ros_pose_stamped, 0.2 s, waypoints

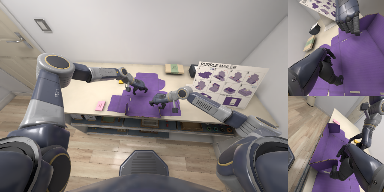R 447 -88 51, 2 9 -100, 28 95 9, 18, tips 18 23 106, 17 70 108, 6 43 74, -10 40 66, -21 39 60. L 570 28 54, 0 0 -100, -24 97 0, 43, tips 15 -6 121, 15 -86 121, 6 -43 74, -10 -40 66, -22 -39 60. Base. Head 0 54. Camera 109 -1 652, 59 0 -81, 0 -100 0
right_pose: {position: {x: 0.4467, y: -0.0877, z: 0.0510}, orientation: {x: 0.144, y: 0.989, z: 0.045, w: 0.003}}
right_gripper: {position: 0.0184}
right_thumb: {thumb_x: 0.0176, thumb_y: 0.0231, thumb_z: 0.1063}
right_index: {index_x: 0.0168, index_y: 0.0697, index_z: 0.1081}
right_middle: {middle_x: 0.0061, middle_y: 0.0433, middle_z: 0.0740}
right_ring: {ring_x: -0.0098, ring_y: 0.0404, ring_z: 0.0661}
right_little: {little_x: -0.0209, little_y: 0.0391, little_z: 0.0598}
left_pose: {position: {x: 0.5704, y: 0.0283, z: 0.0537}, orientation: {x: -0.119, y: 0.993, z: 0.000, w: 0.001}}
left_gripper: {position: 0.0434}
left_thumb: {thumb_x: 0.0152, thumb_y: -0.0063, thumb_z: 0.1215}
left_index: {index_x: 0.0151, index_y: -0.0861, index_z: 0.1208}
left_middle: {middle_x: 0.0063, middle_y: -0.0434, middle_z: 0.0740}
left_ring: {ring_x: -0.0102, ring_y: -0.0400, ring_z: 0.0658}
left_little: {little_x: -0.0217, little_y: -0.0388, little_z: 0.0596}
base: {forward: 0.0000, left: 0.0000, turn_left: 0.000}
head: {pan: 0.000, tilt: 0.941}

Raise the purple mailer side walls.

right_pose: {position: {x: 0.4482, y: -0.1101, z: 0.0689}, orientation: {x: 0.130, y: 0.991, z: 0.043, w: 0.006}}
right_gripper: {position: 0.0183}
right_thumb: {thumb_x: 0.0174, thumb_y: 0.0233, thumb_z: 0.1061}
right_index: {index_x: 0.0169, index_y: 0.0710, index_z: 0.1076}
right_middle: {middle_x: 0.0071, middle_y: 0.0435, middle_z: 0.0742}
right_ring: {ring_x: -0.0098, ring_y: 0.0399, ring_z: 0.0655}
right_little: {little_x: -0.0215, little_y: 0.0391, little_z: 0.0591}
left_pose: {position: {x: 0.5646, y: 0.0697, z: 0.0756}, orientation: {x: -0.124, y: 0.992, z: -0.002, w: 0.001}}
left_gripper: {position: 0.0292}
left_thumb: {thumb_x: 0.0162, thumb_y: -0.0172, thumb_z: 0.1069}
left_index: {index_x: 0.0161, index_y: -0.0748, index_z: 0.1076}
left_middle: {middle_x: 0.0063, middle_y: -0.0436, middle_z: 0.0730}
left_ring: {ring_x: -0.0104, ring_y: -0.0397, ring_z: 0.0661}
left_little: {little_x: -0.0214, little_y: -0.0388, little_z: 0.0597}
base: {forward: 0.0003, left: 0.0003, turn_left: 0.000}
head: {pan: 0.001, tilt: 0.939}
